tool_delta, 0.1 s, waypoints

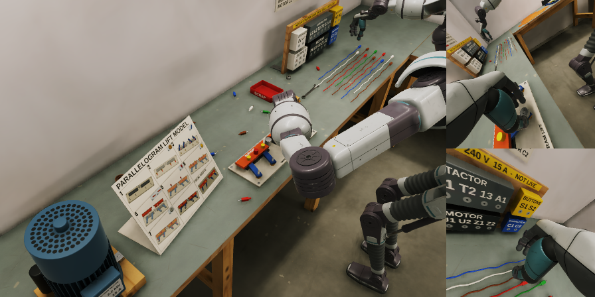R 799 931 2058, 0 100 0, -20 0 98, 38, tips 21 28 154, 34 87 154, 9 87 154. L 326 1017 1235, 0 100 -1, -58 -1 -81, 31, tips 22 -32 154, 34 -84 155, 9 -84 154. Base. Camera 1085, 0 67 74, 100 0 0

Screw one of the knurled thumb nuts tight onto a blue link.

R501500500500500500499t500500499i500500500m500501500 L500500512501499500499t501500500m500500500 B500500500
